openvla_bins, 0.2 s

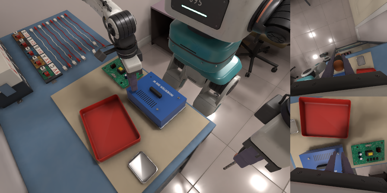R -48 -45 655, 5 57 82, -39 -74 54, 21. L 213 122 342, 5 57 82, -85 46 -26, 29. Base. Camera 614, -5 -57 -82

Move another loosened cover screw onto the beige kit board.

128 130 131 128 128 128 41 128 128 128 128 128 128 0 128 128 128
